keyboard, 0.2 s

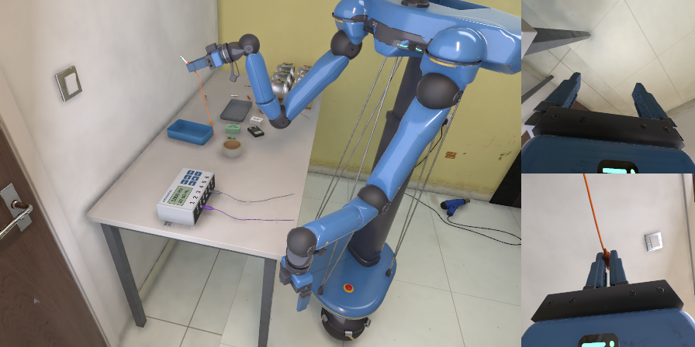R -231 450 1206, -92 38 2, -5 -7 -100, 12. L 132 885 580, 0 100 0, 43 0 -90, 94. Base. Camera 887, 3 61 79, 100 -4 0

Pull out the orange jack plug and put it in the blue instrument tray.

R> a24 w43 i1 e3 x12
